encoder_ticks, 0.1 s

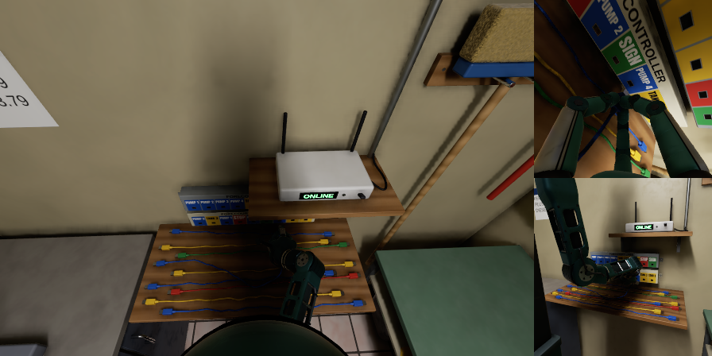R joints 24 2 90 48 -76 12, 548 -65 967, 88 0 -47, 23 -87 43, 6, tips 0 -15 151, 2 1 150, -14 8 151. Torso joints 834. Base. Camera 110 -2 1733, 68 -2 -73, -3 -100 0
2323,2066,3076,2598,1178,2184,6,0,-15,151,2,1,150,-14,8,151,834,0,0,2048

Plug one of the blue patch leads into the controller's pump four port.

2311,2092,3051,2587,1181,2193,0,-1,0,143,0,-2,149,0,-8,140,834,0,0,2048
